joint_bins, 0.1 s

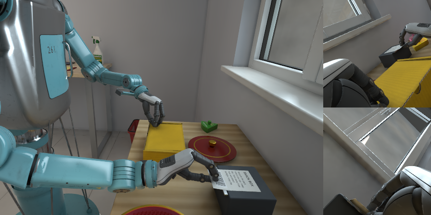R joints 10 24 -19 75 62 35 -36, 576 -337 804, 87 -15 -47, 46 -8 88, 0, tips 15 39 124, 21 51 124, 4 51 126. L joints 30 23 -51 96 38 -32 9, 473 -24 804, 11 -45 -89, -72 58 -38, 0, tips 14 -42 122, 22 -50 125, 4 -48 124. Torso joints 301. Base. Camera 377 -707 1134, 16 92 -35, 99 -16 4

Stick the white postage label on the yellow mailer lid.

126 127 132 134 131 123 122 0 128 128 128 128 128 128 128 128 128 128 128 128 128 128 128 128 0 128 128 128 128 128 128 128 128 128 128 128 128 128
